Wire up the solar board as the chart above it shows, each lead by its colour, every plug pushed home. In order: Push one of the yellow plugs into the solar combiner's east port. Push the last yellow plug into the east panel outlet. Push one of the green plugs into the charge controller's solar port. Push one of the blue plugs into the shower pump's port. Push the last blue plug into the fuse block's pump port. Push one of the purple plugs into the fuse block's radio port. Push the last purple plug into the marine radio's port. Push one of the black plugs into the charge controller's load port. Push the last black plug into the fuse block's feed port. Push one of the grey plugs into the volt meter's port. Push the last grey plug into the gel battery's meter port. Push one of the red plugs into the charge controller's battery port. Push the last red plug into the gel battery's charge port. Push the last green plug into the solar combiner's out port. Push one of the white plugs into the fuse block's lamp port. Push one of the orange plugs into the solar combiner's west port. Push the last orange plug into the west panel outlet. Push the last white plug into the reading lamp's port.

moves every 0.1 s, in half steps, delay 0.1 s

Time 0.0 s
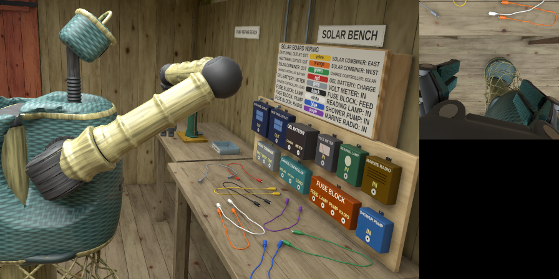C515 R464596635500600500501500400112e510526524

hold
B500500502
B500500506
B500500512
B500500519
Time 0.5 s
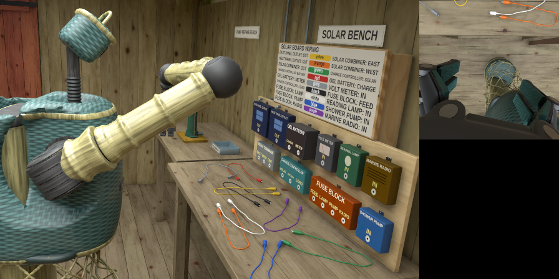C515 R463596636500600500502500400112e510526525

B500500526
R500500502 B500500531
B500500537
B500500542
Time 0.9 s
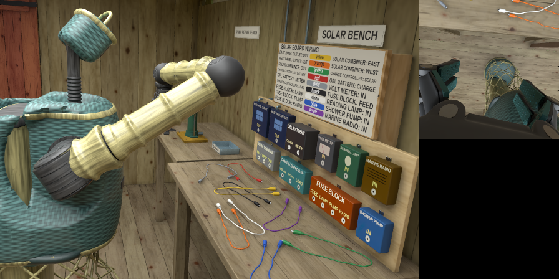C515 R456596642500600500510500401112e512526535

R498500501 B500500548
B500500553
B500500557
B500500562
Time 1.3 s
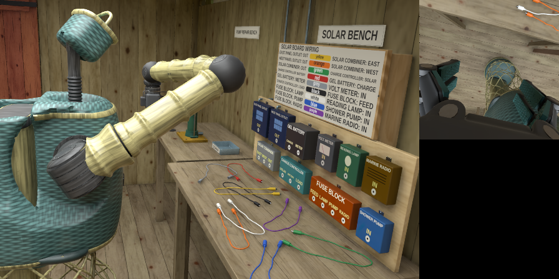C515 R442596653500600500525500403112e514526554

B500500566
B500500570
B500500573
B500500575
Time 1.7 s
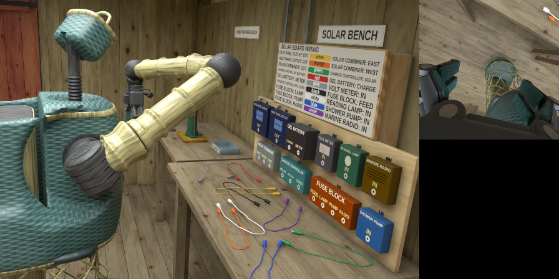C515 R419596664500600500548500412112e511526588

B500500577
B500500580
B500500582
R498500500 B500500583
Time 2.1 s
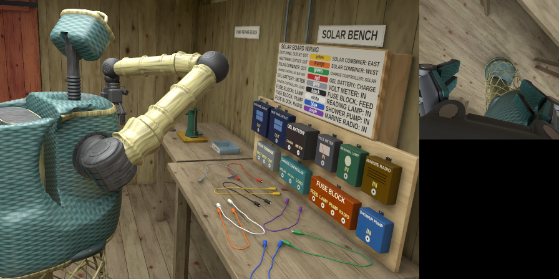C515 R396596669500600500565500424112e504526611

B500500582
B500500583
B500500583
B500500582
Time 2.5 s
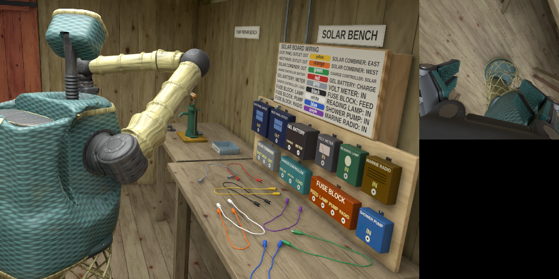C515 R368596669500600500582500443112e487526640

B500500581
B500500579
B500500576
B500500573
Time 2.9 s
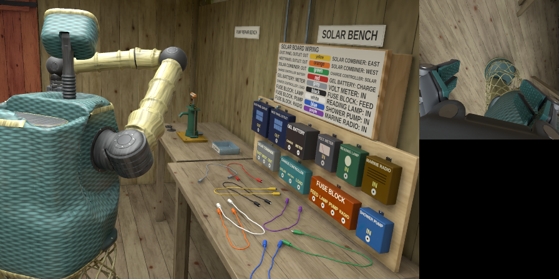C515 R341596662500600500594500466112e464526664

B500500570
B500500567
B500500564
R500500500 B500500559
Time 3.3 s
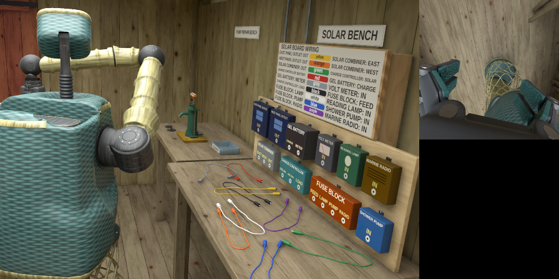C515 R320596651500600500599500487112e439526679

B500500554
B500500549
B500500544
B500500539
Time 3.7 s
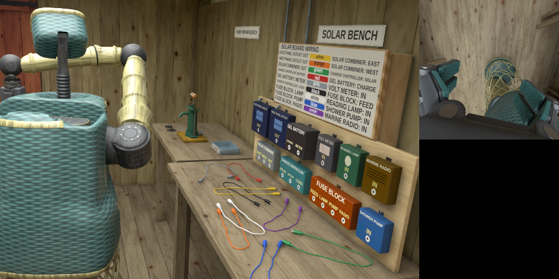C515 R306596639500600500600500503112e418526687

R502500500 B500500533
B500500527
B500500521
B500500515
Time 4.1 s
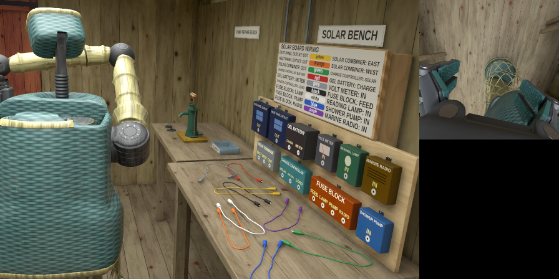C515 R299596631500600500599500513112e403526691

B500500509
B501500503
B507500500
R501500502 B516500499
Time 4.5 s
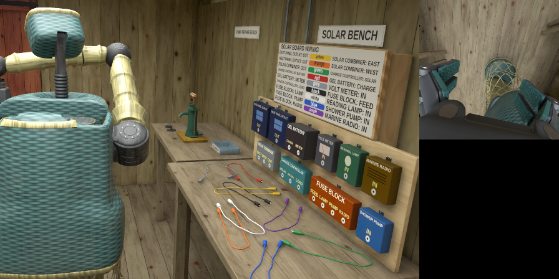C515 R298596630500600500599500515112e401526691

B526500500
B536500500
B544500500
B551500500
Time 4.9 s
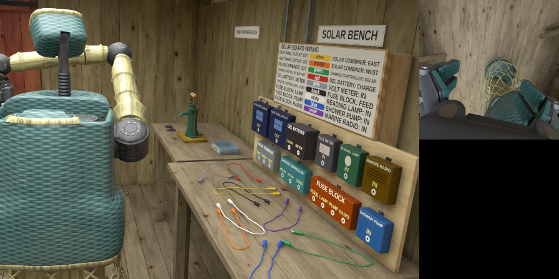C515 R296596644500600500599500515112e399526702

B557500500
B561500500
B564500501
B565500501
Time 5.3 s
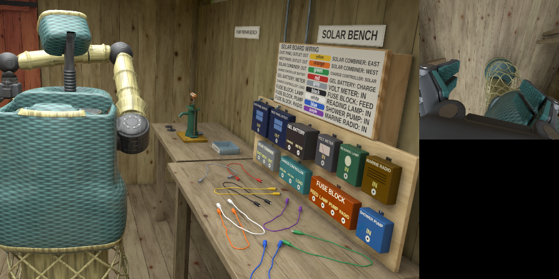C515 R292596669500600500599500515112e396526727

B564500500
B561500500
B557500501
B551500501
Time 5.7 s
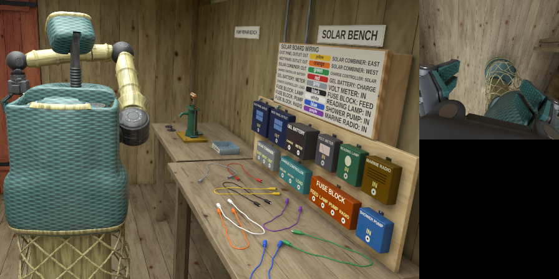C515 R287596700500600500599500515112e391526761

B544500500
B537500500
B527500500
B516500500
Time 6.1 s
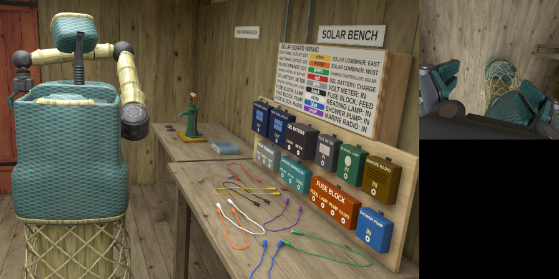C515 R285596715500600499599500515112e388526774

B507500500
B501500496
B499500489
B499500482
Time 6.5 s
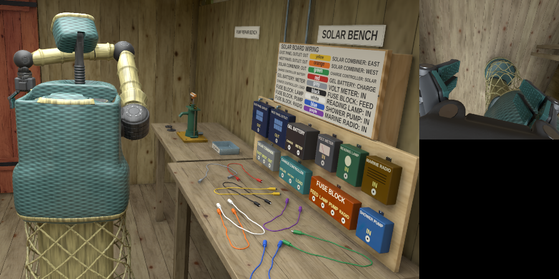C515 R285596718500600500599500514112e388526779

B500500474
B500500467
B500500460
B500500453
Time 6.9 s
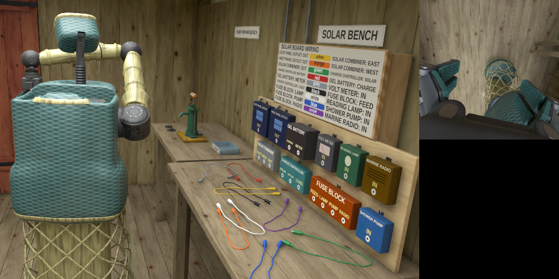C515 R292596725500600500600500505112e398526777

R502498500 B500500447
B499500442
B499500437
B500500431
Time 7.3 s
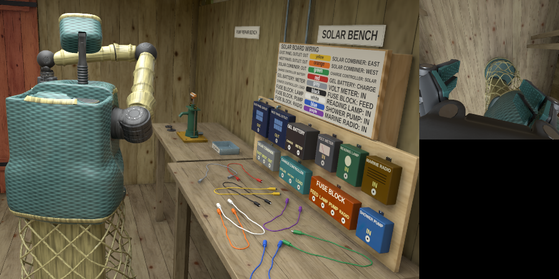C515 R308596739500600500599500486112e425526768

R500500500 B501500427
B500500425
B500500423
B500500419
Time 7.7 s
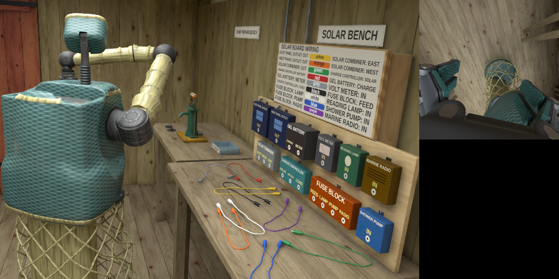C515 R328596750500600499594500466112e445526757

B500500418
B500500419
R500500500 B500500419
B500500419
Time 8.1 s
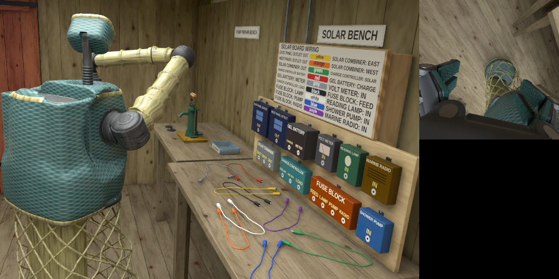C515 R355596757500600500583500444112e469526735

B500500422
B500500424
B500500426
B500500430
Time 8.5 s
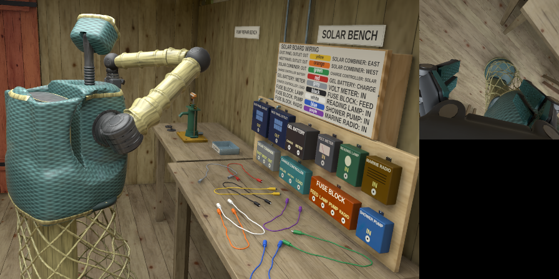C515 R385596757500600500565500424112e491526701

B500500435
B500500440
B500500445
R498500500 B500500451
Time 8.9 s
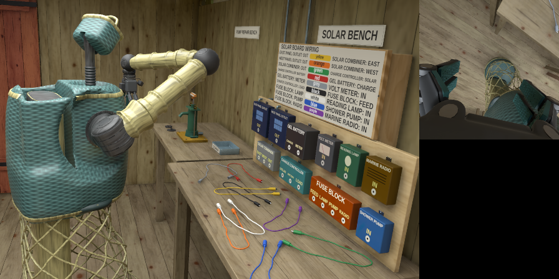C515 R403596753500600500551500414112e498526683

B500500458
R498500501 B500500464
B500500471
B500500479
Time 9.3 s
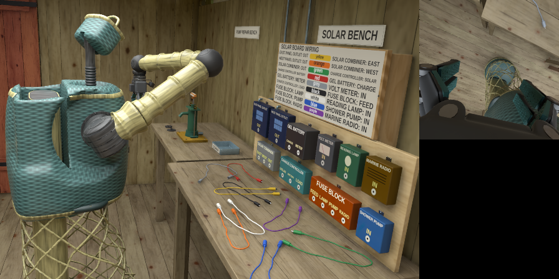C515 R416596747500600500539500408112e501526663

B500500487
R498500501 B500500494
hold
hold
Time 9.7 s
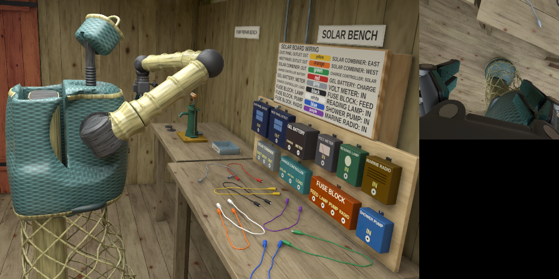C515 R419596746500600500537500407112e501526659

hold
hold
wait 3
R534512488500502500460
R572526477500504498460
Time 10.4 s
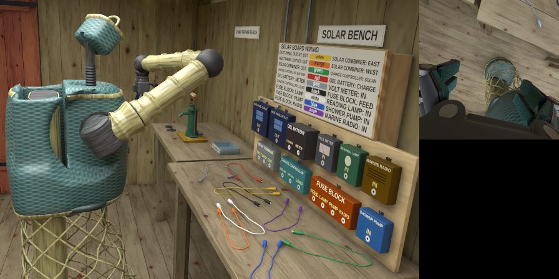C515 R419596746500600500537500407112e501526660

R590532469500506498460
R592530470500506500460
R588530471500506498478
R590532471500506498500
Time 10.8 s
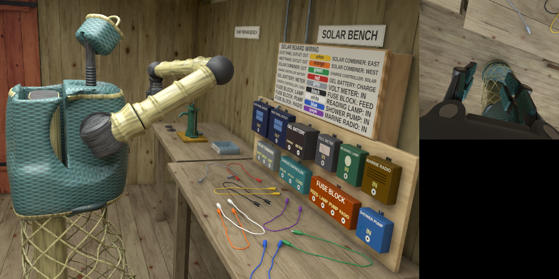C515 R439603740500600500532500405057e511531647

R592532470500506498500
R592532470500506498500
R590532471500506498500
R590532471499506496500
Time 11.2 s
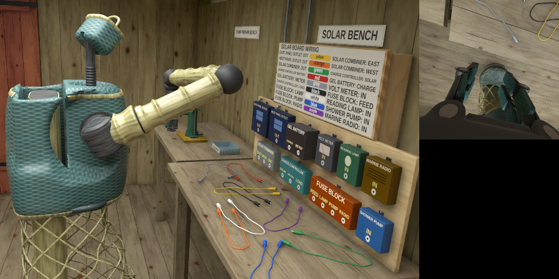C515 R462611732501600501528501404054e522540628

R592532470499506496500
R590532469500506498500
R590532469500506498500
R590532471500506498500
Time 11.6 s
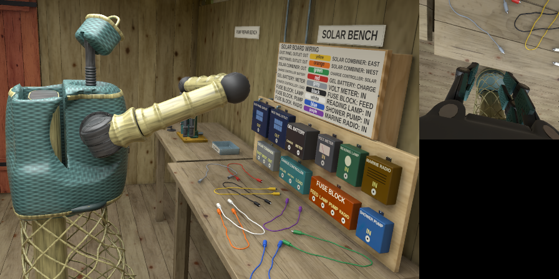C515 R480618726502600501524500403054e526544618

R592532472500506498500
R592530472501506496500
R592532470499506496500
R590532471499506498500
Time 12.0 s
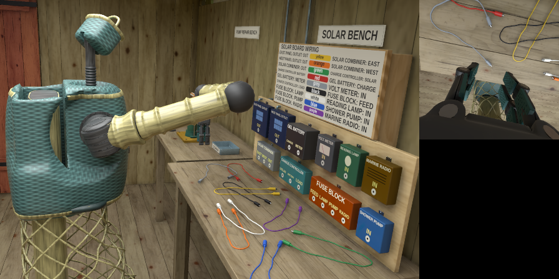C515 R501625719504600501519500402054e529551605

R590532471500506498500e509534455
R590532471500506498500
R590532469500506498500
R592530472501506496500
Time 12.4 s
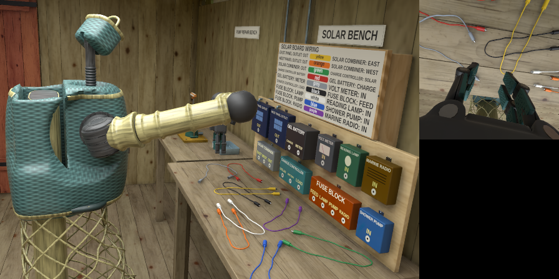C515 R524634712505600501514500401054e531559592

R590532471501506496500
R592534472499506498500
R593534474499506498500
R590536477501506496500e506532485
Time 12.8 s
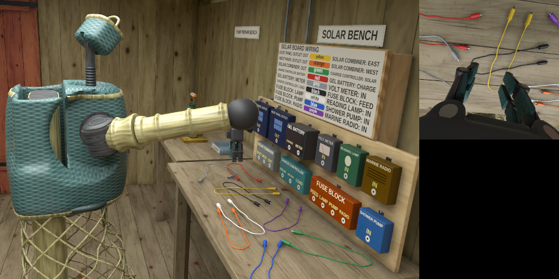C515 R542640706506600500510500401054e532563588

R589538481501506496500
R591542484501506496500
R589544491500506498500
R586546495500506498500
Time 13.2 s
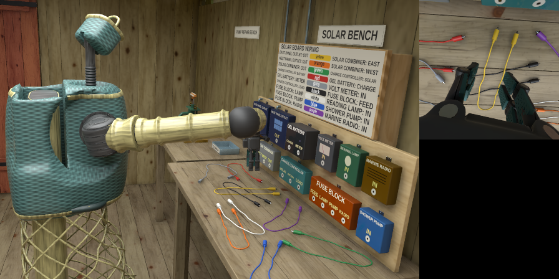C515 R562649702507600501506500400054e533570585

R580546502501504496500
R573546506501504496500
R555538510500504498500
R538530512
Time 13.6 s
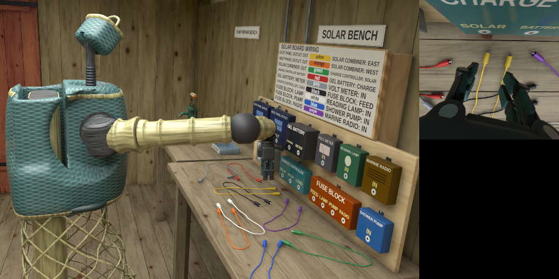C515 R580660702508600500502500400054e535576590

R519514507501502496500
hold
R498498501
hold
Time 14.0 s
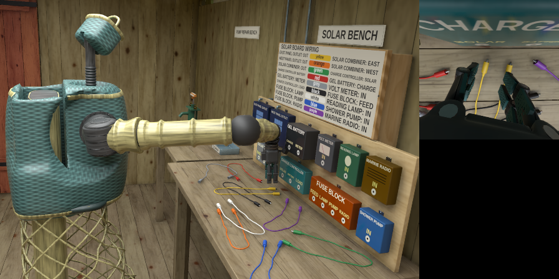C515 R583663703509600501501501400054e535579593

hold
hold
hold
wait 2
R490512508498498500474
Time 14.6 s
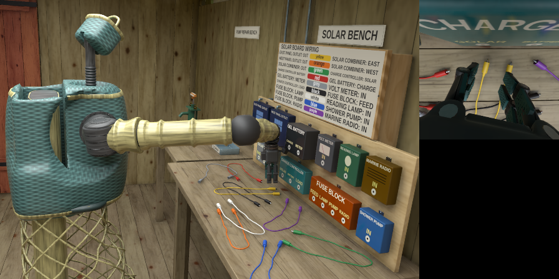C515 R583663703509600501501501400054e535579593

R480528515498496500500
R482542516498496500500
R487546511500496500500e504530509
R493540504
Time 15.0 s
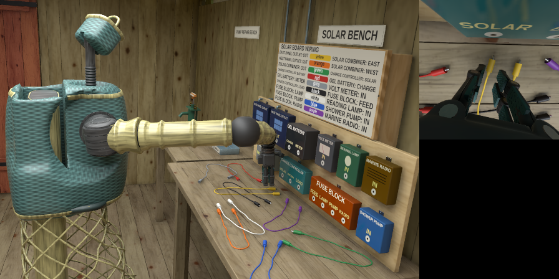C515 R580670706510600500503499400028e536581595

R498532500
R500520500500500500500
R500512502
hold
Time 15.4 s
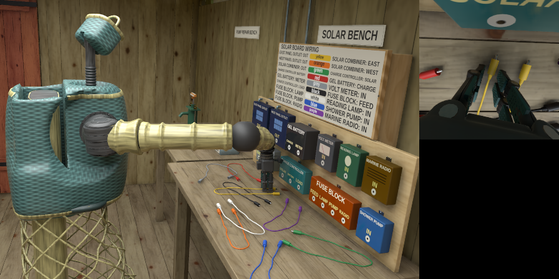C515 R579676706509600500504499400027e536585596

hold
R500504500500500500490
R500504500500500500490
R500504500500500500490
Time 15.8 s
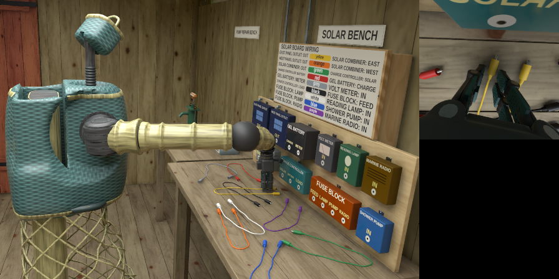C515 R580676706509600500504500400023e536586596

R498504500500500500483
hold
hold
R498500500
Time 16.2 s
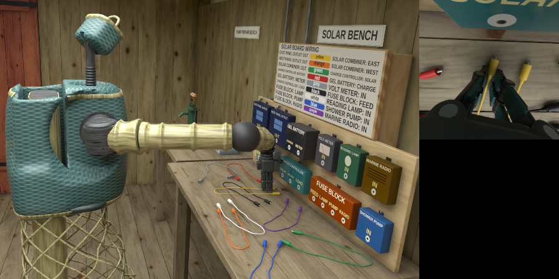C515 R579676706509600500504500400013e536586596

R486478497
R475450494
R460424488500498498500
R449416483498496500500
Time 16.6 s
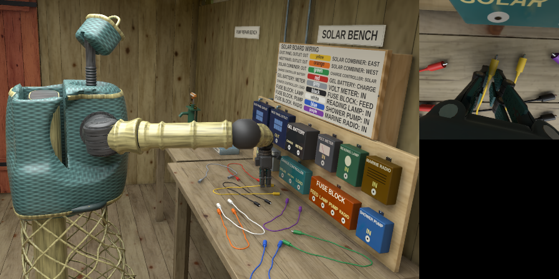C515 R574667704510600501505500400013e535580592

R441416479498496501500
R436422476500496502500
R427430471500496502500e487464453
R419440469e487470455
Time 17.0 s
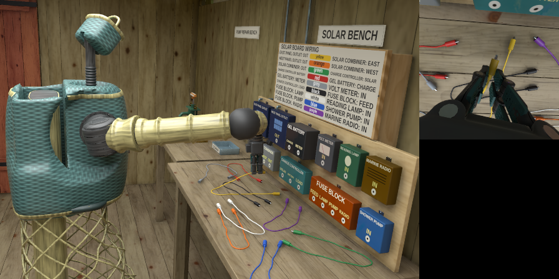C515 R562651700510599501508500400013e533571584

R416452466500498502500e485472455
R412460463498496501500e484472450
R409464460498496501500e485478455
R409464459500496502500
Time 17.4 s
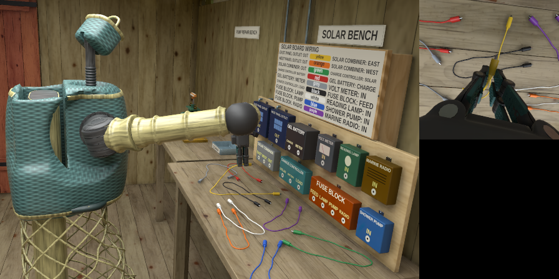C515 R541639691511599501510499401013e529563571

R417452461500496502500
R429436463500496502500
R444420469498496501500
R459408473498496501500
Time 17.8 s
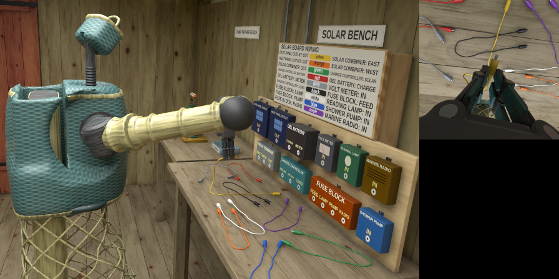C515 R525626682511599501513500401013e524556562

R475400477e478464474
R486398482500496502500
R497396487
R504394491498496500500
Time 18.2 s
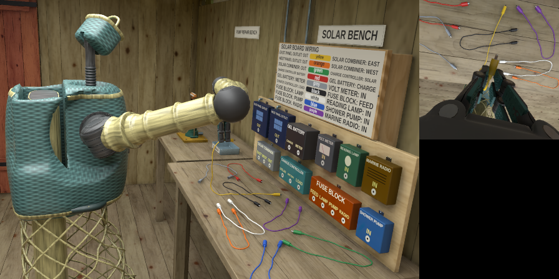C515 R522607678510599501516500401013e520550558

R506394491498496500500
R508396492
R509396490500498500500e484470498
R509396490500496500500
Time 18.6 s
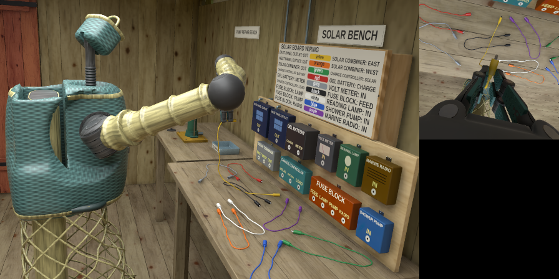C515 R524583676510599501518499402013e515540556

R508396492500496500500
R508396494498496500500
R508396494498496500500e473448508
R508398492500496500500e460434504
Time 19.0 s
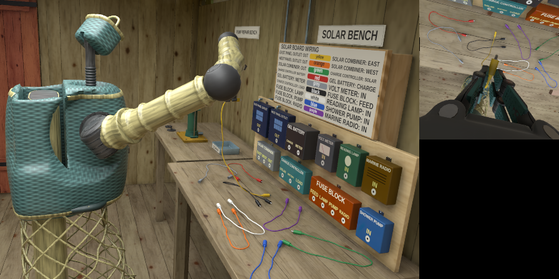C515 R526560674510600501521499402013e511533556

R508396492500496498500e450424504
R508396492e444420509
R509396496500498498500e449428516
R510404501500496500500e457440522
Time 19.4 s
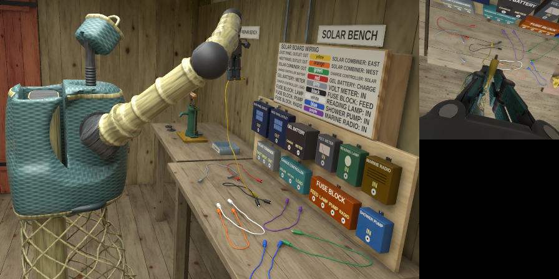C515 R528537672510599502523499403013e501517558

R506442501e473462516
hold
R502502500
hold
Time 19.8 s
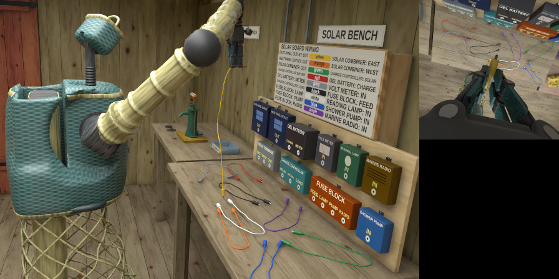C515 R529526672510599502525499403013e495508561

hold
hold
R498498501
hold
